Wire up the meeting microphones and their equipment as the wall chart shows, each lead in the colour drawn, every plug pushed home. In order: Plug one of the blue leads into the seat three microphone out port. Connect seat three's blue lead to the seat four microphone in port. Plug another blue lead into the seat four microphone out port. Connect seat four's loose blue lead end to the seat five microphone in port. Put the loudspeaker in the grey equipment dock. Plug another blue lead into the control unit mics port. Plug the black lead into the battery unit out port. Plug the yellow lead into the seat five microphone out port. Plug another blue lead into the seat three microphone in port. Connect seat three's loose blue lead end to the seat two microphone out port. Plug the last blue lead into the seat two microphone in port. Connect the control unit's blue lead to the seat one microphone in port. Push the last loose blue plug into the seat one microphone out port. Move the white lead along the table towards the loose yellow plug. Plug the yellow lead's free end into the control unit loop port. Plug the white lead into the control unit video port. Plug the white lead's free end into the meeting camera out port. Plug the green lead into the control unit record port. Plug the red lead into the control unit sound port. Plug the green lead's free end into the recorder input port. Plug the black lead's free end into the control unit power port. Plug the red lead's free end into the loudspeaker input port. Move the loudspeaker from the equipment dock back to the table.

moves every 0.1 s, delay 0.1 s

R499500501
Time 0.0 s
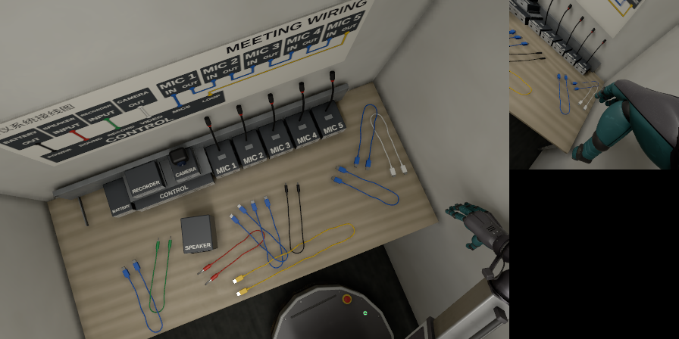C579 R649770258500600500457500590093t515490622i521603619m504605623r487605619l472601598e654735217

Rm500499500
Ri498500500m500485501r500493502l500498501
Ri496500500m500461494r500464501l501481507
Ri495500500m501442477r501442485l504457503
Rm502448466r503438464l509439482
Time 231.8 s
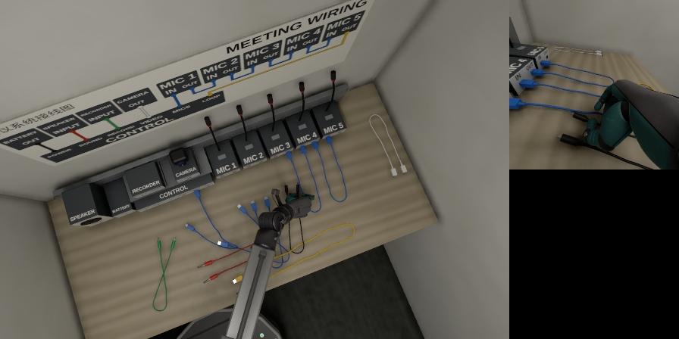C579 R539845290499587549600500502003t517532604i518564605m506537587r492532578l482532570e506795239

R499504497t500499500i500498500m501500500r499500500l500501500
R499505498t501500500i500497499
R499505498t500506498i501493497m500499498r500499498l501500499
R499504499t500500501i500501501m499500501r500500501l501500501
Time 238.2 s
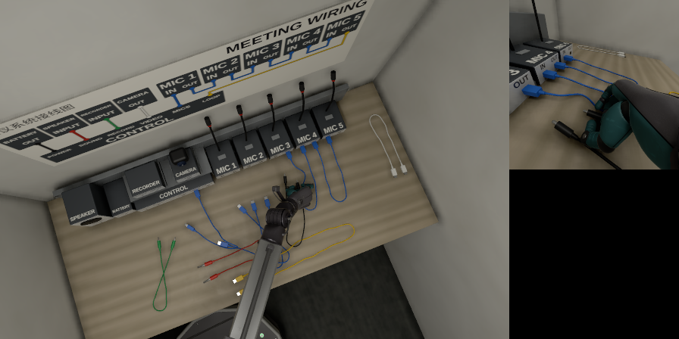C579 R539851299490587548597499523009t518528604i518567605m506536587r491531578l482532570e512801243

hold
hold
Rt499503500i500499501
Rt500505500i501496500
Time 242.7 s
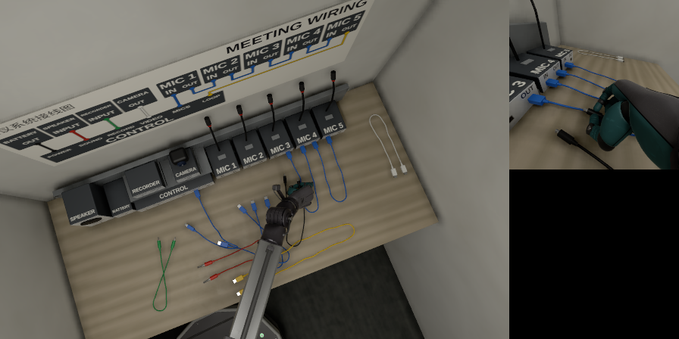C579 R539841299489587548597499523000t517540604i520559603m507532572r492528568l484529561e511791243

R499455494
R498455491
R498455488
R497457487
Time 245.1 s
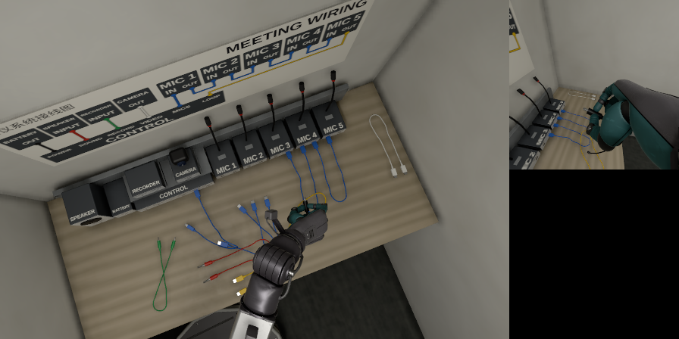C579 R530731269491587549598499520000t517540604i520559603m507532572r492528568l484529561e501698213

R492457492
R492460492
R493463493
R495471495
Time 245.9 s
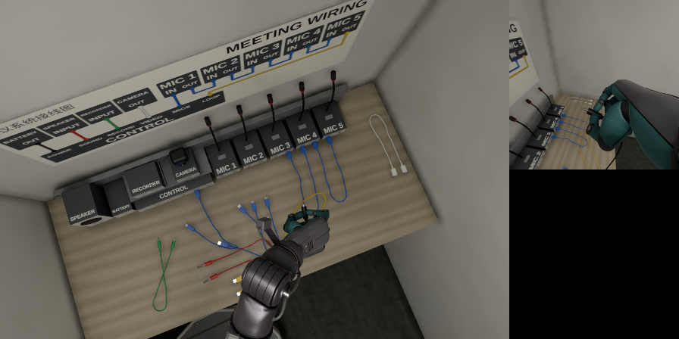C579 R526708264491587549598499519000t517540604i520559603m507532572r492528568l484529561e498679210

hold
hold
hold
hold
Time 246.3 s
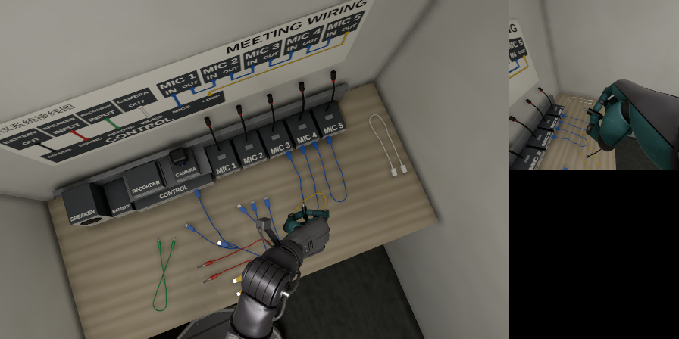C579 R526708264491587549598499519000t517540604i520559603m507532572r492528568l484529561e498679210

hold
hold
hold
hold
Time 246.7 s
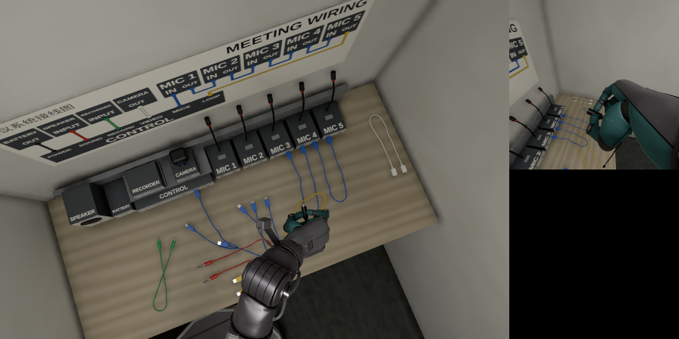C579 R526708264491587549598499519000t517540604i520559603m507532572r492528568l484529561e498679210

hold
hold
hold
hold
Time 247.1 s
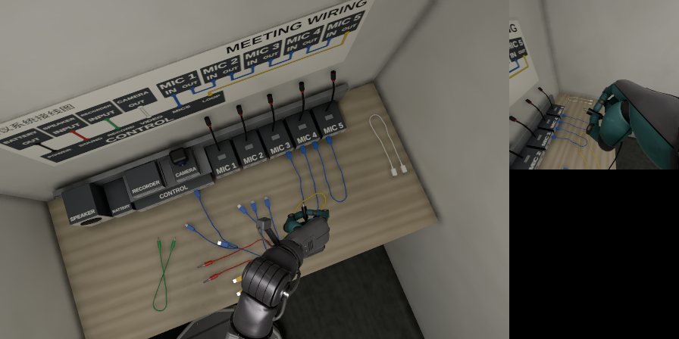C579 R526708264491587549598499519000t517540604i520559603m507532572r492528568l484529561e498679210

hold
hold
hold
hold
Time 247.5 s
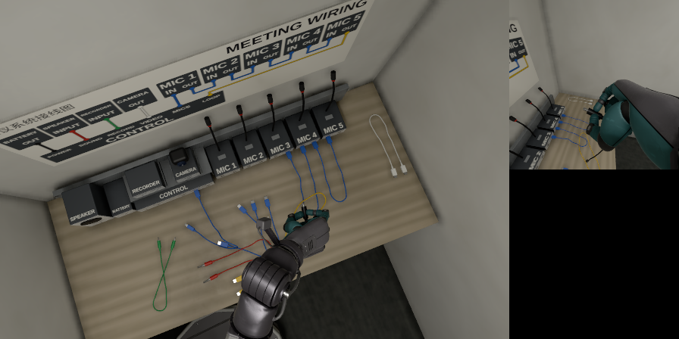C579 R526708264491587549598499519000t517540604i520559603m507532572r492528568l484529561e498679210

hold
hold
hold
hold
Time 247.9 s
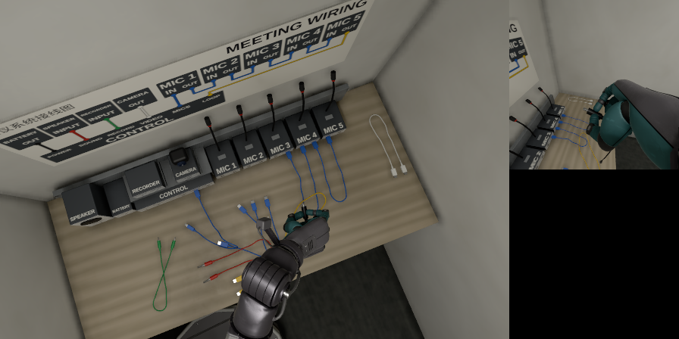C579 R526708264491587549598499519000t517540604i520559603m507532572r492528568l484529561e498679210

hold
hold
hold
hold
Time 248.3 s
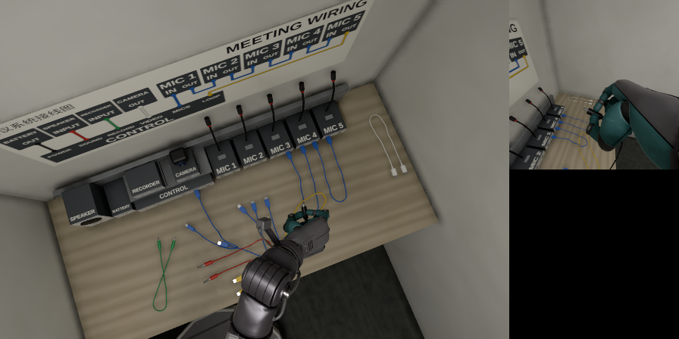C579 R526708264491587549598499519000t517540604i520559603m507532572r492528568l484529561e498679210

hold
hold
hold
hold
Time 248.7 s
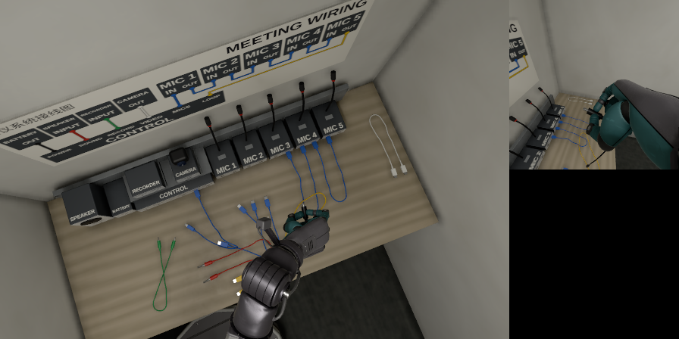C579 R526708264491587549598499519000t517540604i520559603m507532572r492528568l484529561e498679210

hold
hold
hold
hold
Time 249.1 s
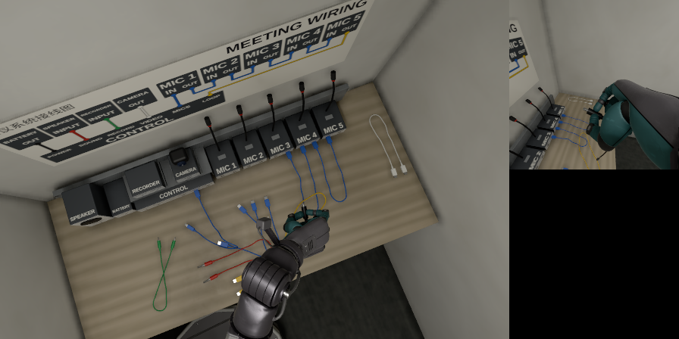C579 R526708264491587549598499519000t517540604i520559603m507532572r492528568l484529561e498679210

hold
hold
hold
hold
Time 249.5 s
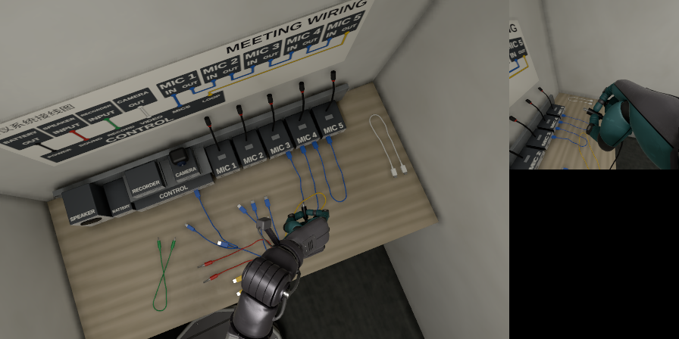C579 R526708264491587549598499519000t517540604i520559603m507532572r492528568l484529561e498679210

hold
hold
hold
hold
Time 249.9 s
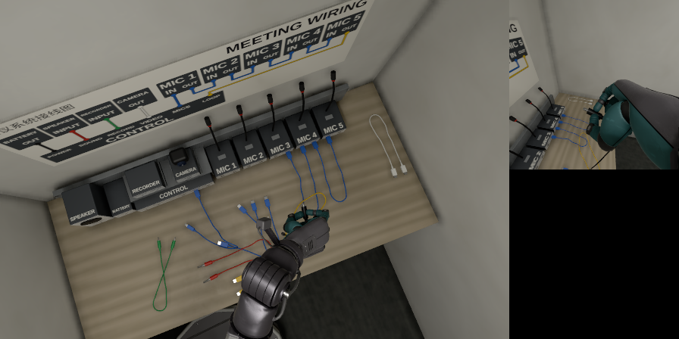C579 R526708264491587549598499519000t517540604i520559603m507532572r492528568l484529561e498679210

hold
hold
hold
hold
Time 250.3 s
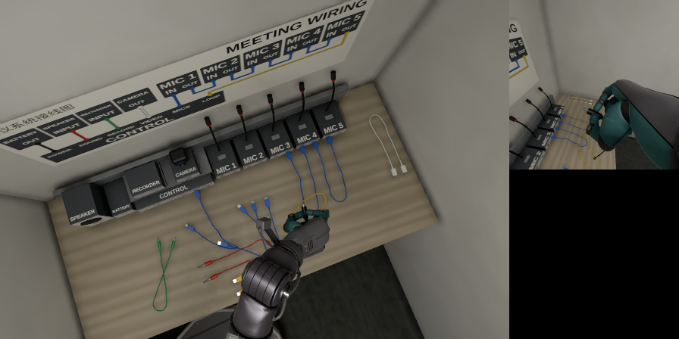C579 R526708264491587549598499519000t517540604i520559603m507532572r492528568l484529561e498679210

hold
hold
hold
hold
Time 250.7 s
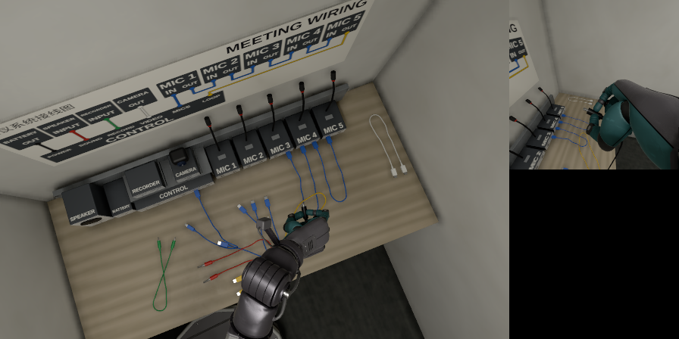C579 R526708264491587549598499519000t517540604i520559603m507532572r492528568l484529561e498679210

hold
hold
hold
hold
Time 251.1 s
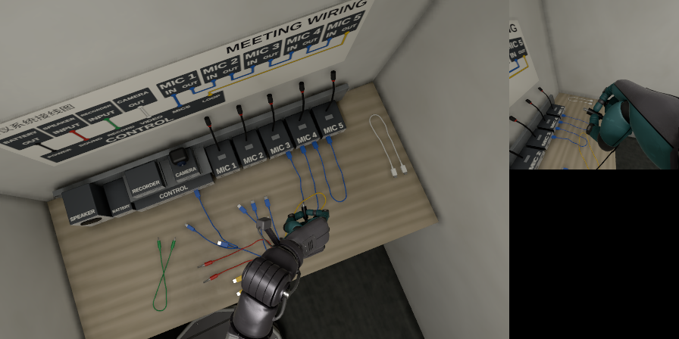C579 R526708264491587549598499519000t517540604i520559603m507532572r492528568l484529561e498679210

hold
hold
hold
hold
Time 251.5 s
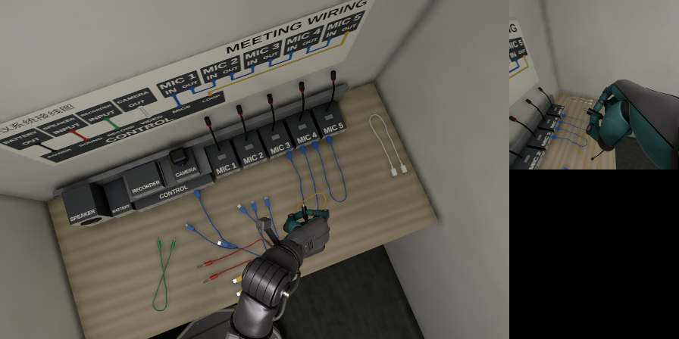C579 R526708264491587549598499519000t517540604i520559603m507532572r492528568l484529561e498679210

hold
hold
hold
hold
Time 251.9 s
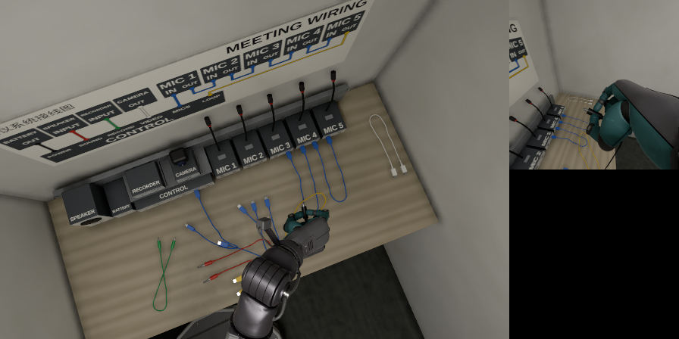C579 R526708264491587549598499519000t517540604i520559603m507532572r492528568l484529561e498679210

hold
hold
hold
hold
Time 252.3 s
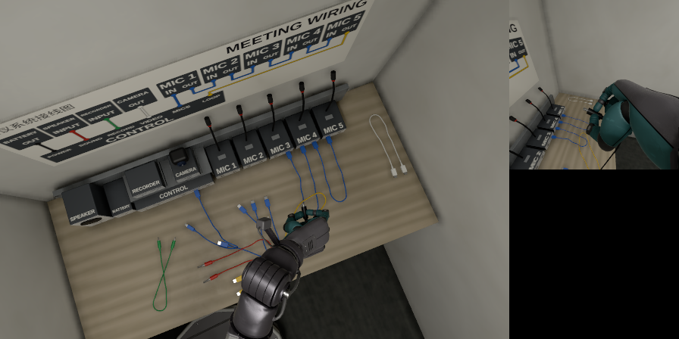C579 R526708264491587549598499519000t517540604i520559603m507532572r492528568l484529561e498679210

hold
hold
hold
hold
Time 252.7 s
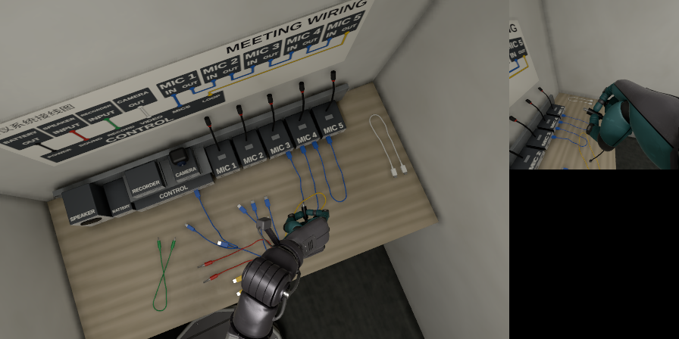C579 R526708264491587549598499519000t517540604i520559603m507532572r492528568l484529561e498679210

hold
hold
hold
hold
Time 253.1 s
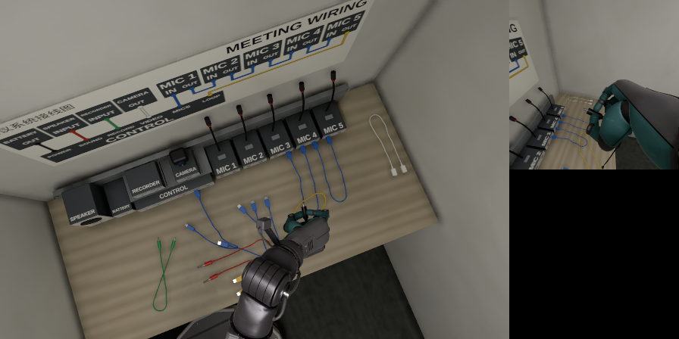C579 R526708264491587549598499519000t517540604i520559603m507532572r492528568l484529561e498679210

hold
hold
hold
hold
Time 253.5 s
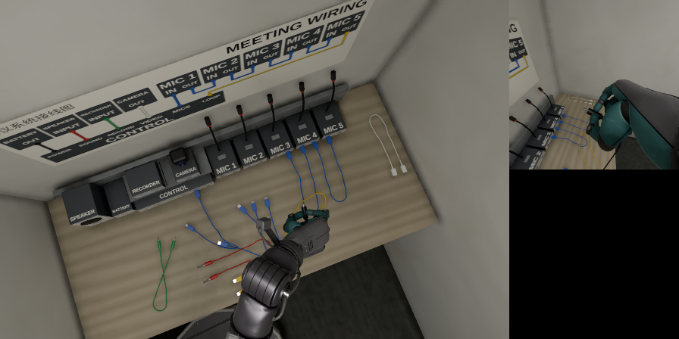C579 R526708264491587549598499519000t517540604i520559603m507532572r492528568l484529561e498679210

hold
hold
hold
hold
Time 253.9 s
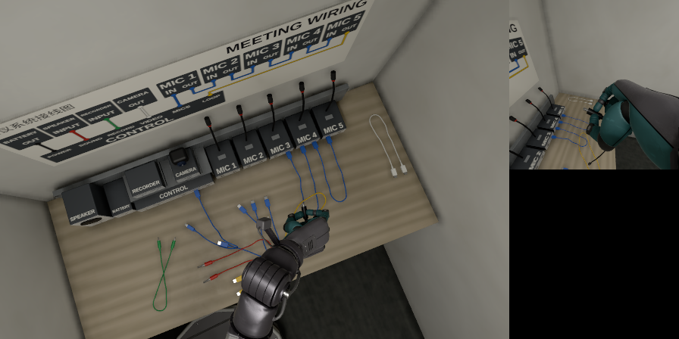C579 R526708264491587549598499519000t517540604i520559603m507532572r492528568l484529561e498679210

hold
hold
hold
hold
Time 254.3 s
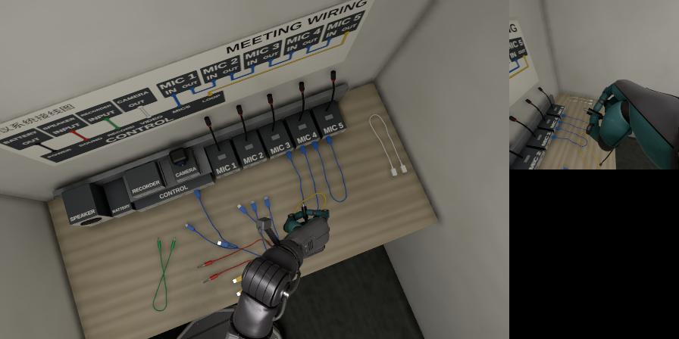C579 R526708264491587549598499519000t517540604i520559603m507532572r492528568l484529561e498679210

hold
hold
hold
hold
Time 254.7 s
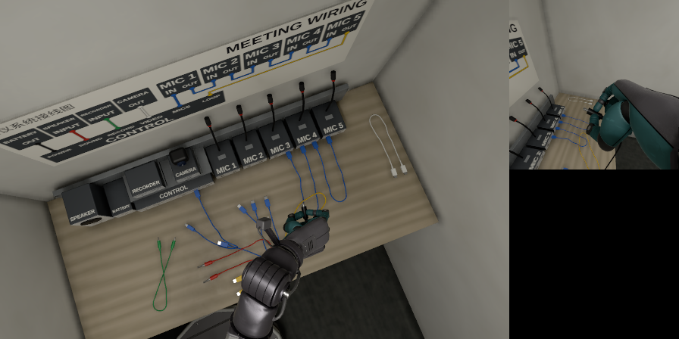C579 R526708264491587549598499519000t517540604i520559603m507532572r492528568l484529561e498679210

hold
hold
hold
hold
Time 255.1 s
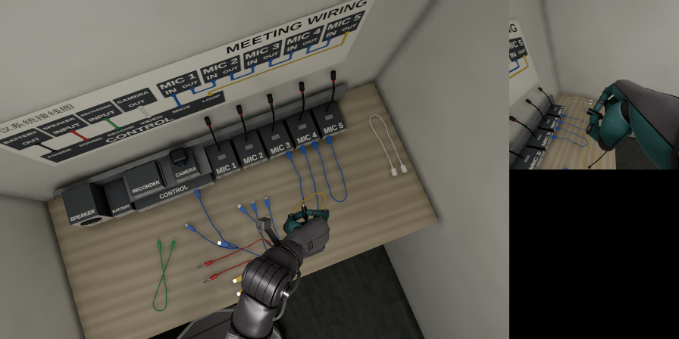C579 R526708264491587549598499519000t517540604i520559603m507532572r492528568l484529561e498679210

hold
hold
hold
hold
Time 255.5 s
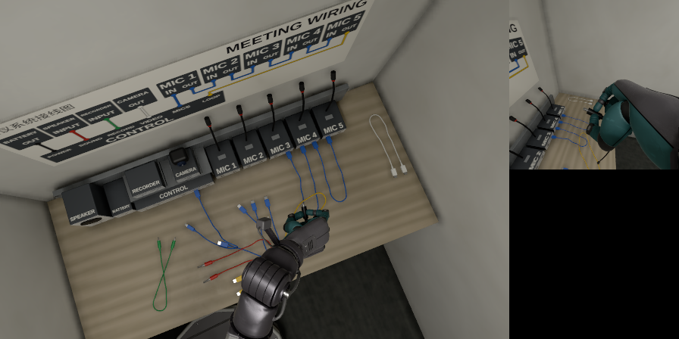C579 R526708264491587549598499519000t517540604i520559603m507532572r492528568l484529561e498679210

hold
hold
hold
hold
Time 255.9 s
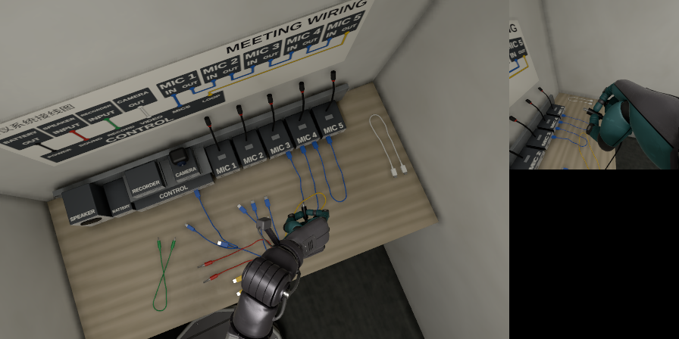C579 R526708264491587549598499519000t517540604i520559603m507532572r492528568l484529561e498679210

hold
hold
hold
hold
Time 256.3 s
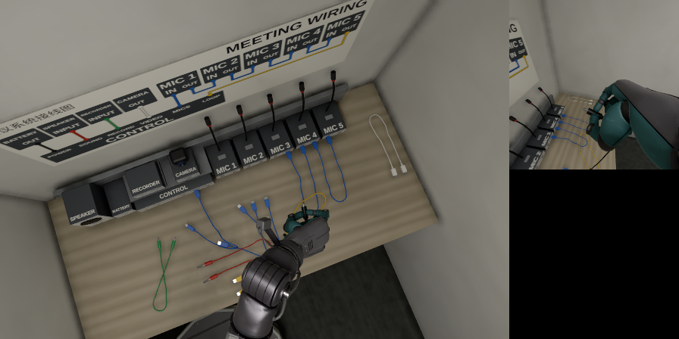C579 R526708264491587549598499519000t517540604i520559603m507532572r492528568l484529561e498679210

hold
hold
R476501500500499500500
R452502500500498500500
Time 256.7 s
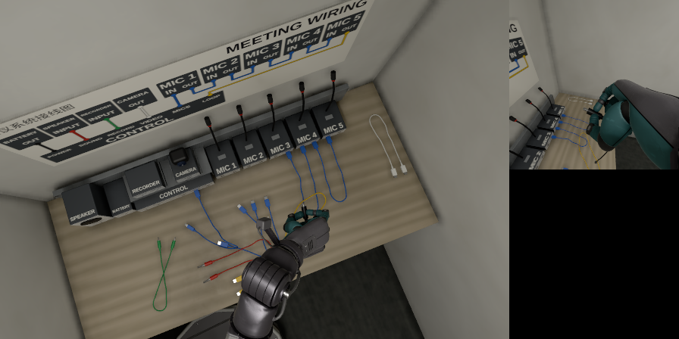C579 R523708264491587549598499520000t517540604i520559603m507532572r492528568l484529561e496679210

R438503500500497500500
R439503499499496500500
R440504499499496500500
R440504500499496500500
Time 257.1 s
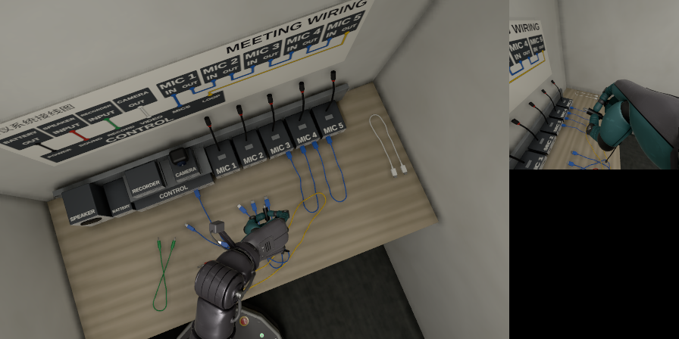C579 R498710263489587549597499524000t517540604i520559603m507532572r492528568l484529561e476681207

R441504500499496500500
R441503500499496500500
R441503499499496501500
R441504500499496501500
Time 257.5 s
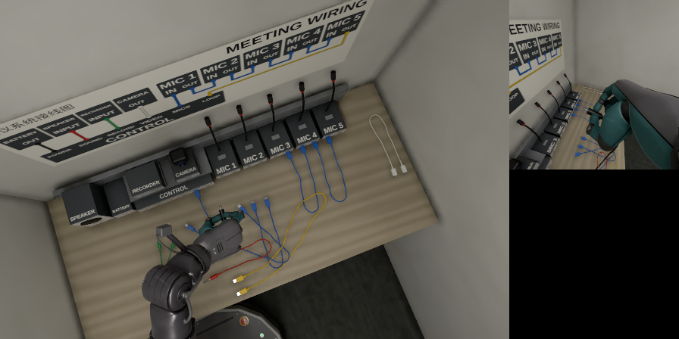C579 R476711262487587547596498528000t517540604i520559603m507532572r492528568l484529561e461682206

R441504500499496500500
R440504500499496500500
R441503499499496500500
R442503499499496500500
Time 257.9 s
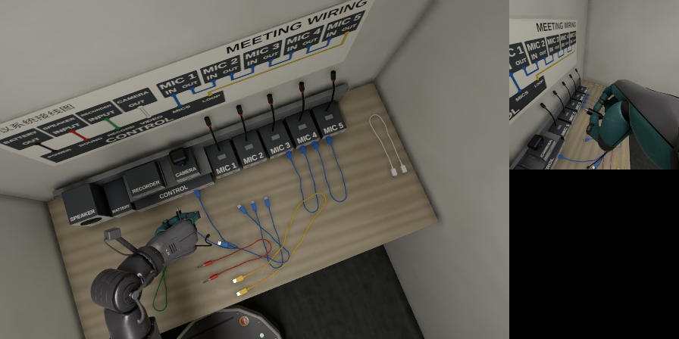C579 R449713261485588546594498534000t517540604i520559603m507532572r492528568l484529561e437683204

R442504500499496501500
R442504500499496501500
R441504500499496500500
R441503500499496500500
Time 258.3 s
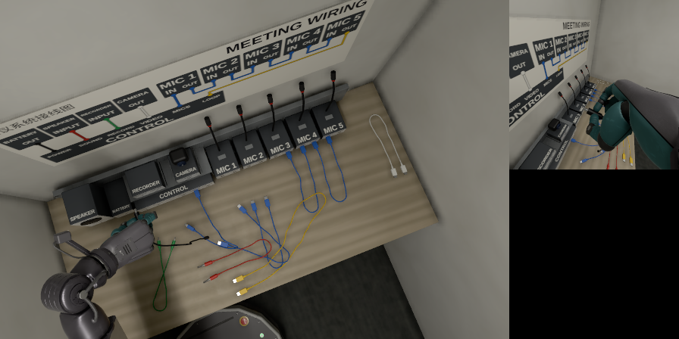C579 R424714260483588544592498539000t517540604i520559603m507532572r492528568l484529561e418683204

R441503500499496501500
R443503500499496501500
R442504499499496500500
R442504499499496500500
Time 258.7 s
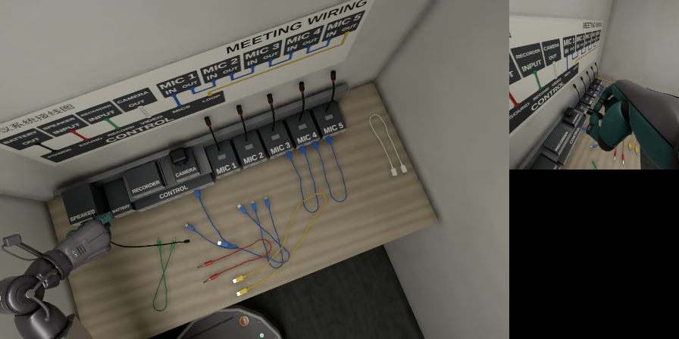C579 R400716259481589542590499543000t517540604i520559603m507532572r492528568l484529561e398684204

R441503500499496500500
R442503500499497500500
R441504500499496501500
R443503500499496501500
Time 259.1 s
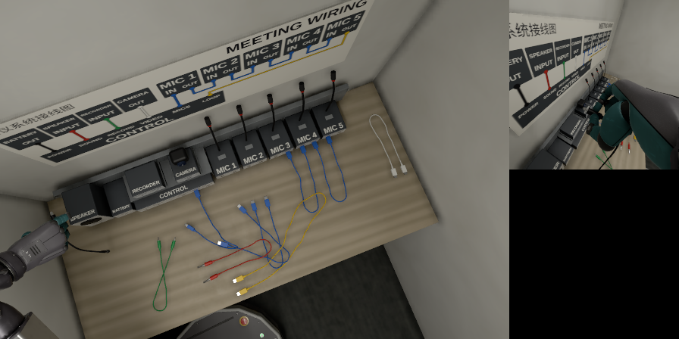C579 R375717258480589540588499548000t517540604i520559603m507532572r492528568l484529561e377684204

R442503500499496500500
R447506499499497500500
R468522498499498500500
R492539496498500500500
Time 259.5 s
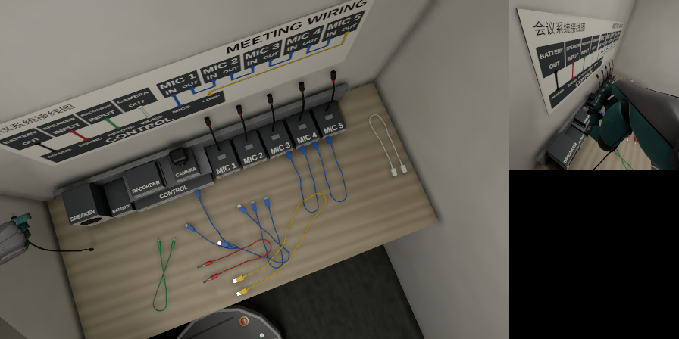C579 R354721256479590538586499551000t517540604i520559603m507532572r492528568l484529561e359687204

R507548495498501500500
R511548494498502500500
R513546491498502499500
R515544489498502499500
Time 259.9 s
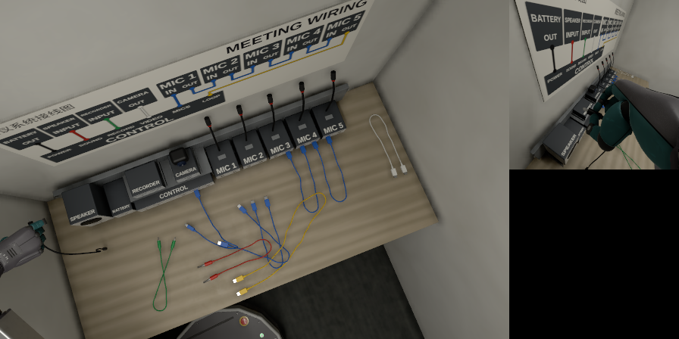C579 R357741253480591536587499549000t517540604i520559603m507532572r492528568l484529561e362704202

R519541487498502499500
R523539484498503499500
R525539482
R526538481498502500500
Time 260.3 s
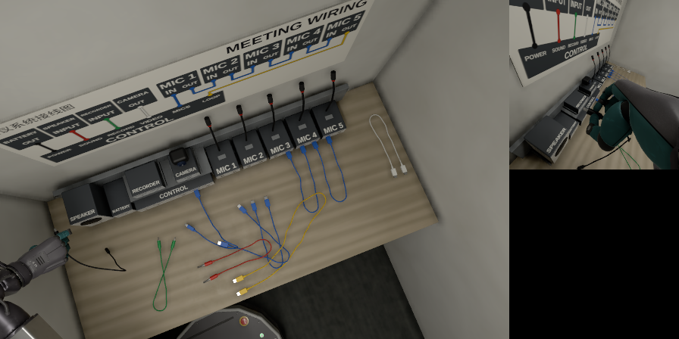C579 R364756248482592536589499546000t517540604i520559603m507532572r492528568l484529561e367715198

R527538480498503499500
R527538480498503499500
R526539481498502499500
R524540483498502499500
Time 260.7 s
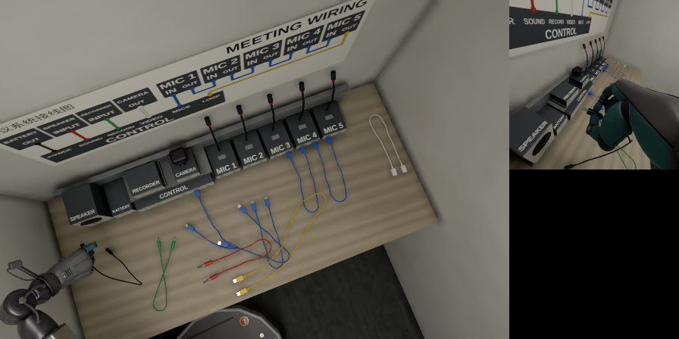C579 R375772239484592535590499543000t517540604i520559603m507532572r492528568l484529561e376729190

R523542485498502499500
R521544488498503499500
R518545492498503500500
R514546496498502500500
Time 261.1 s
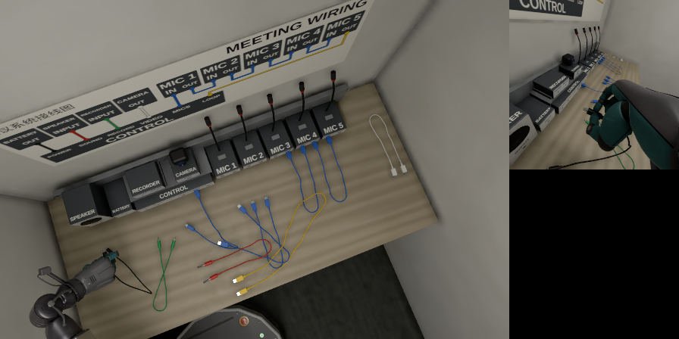C579 R385793233486593533592499540000t517540604i520559603m507532572r492528568l484529561e385747184

R511547501499502500500
R508545504
R505528504
R502511503
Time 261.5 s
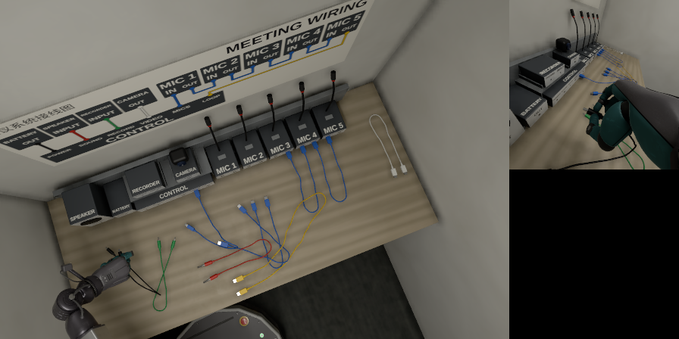C579 R389809233487594533592500538000t517540604i520559603m507532572r492528568l484529561e387759184

hold
hold
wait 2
R502499501
hold
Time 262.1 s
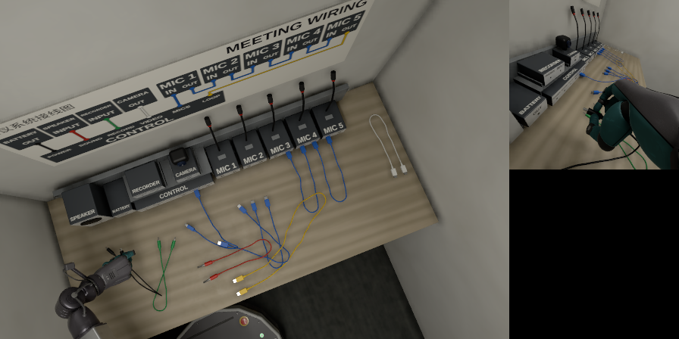C579 R389810233487594533592500538000t517540604i520559603m507532572r492528568l484529561e388761185

hold
hold
R500520507499501500500
R500539515
